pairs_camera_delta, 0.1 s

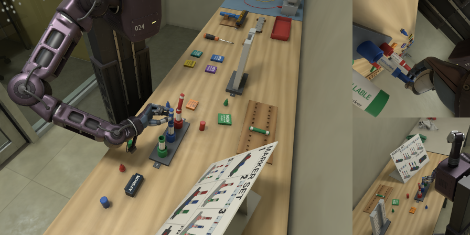R -22 -4 767, 99 -2 11, -9 -71 70, 8, tips 11 29 104, 19 50 105, 5 50 105, -9 36 47, -19 35 43. Base. Camera 695, 2 -69 -73

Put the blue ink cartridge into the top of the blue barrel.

position x=-1 y=+4 z=+3 rotation rx=+0.0 ry=-0.2 rz=+0.3 grip=-8 thumb thumb_x=+13 thumb_y=+48 thumb_z=-41 index index_x=-4 index_y=-29 index_z=-17 middle middle_x=-2 middle_y=-26 middle_z=-18 ring ring_x=+0 ring_y=+0 ring_z=+0 little little_x=+1 little_y=-1 little_z=+1 | base forward=+0 left=+0 turn_left=+0.0
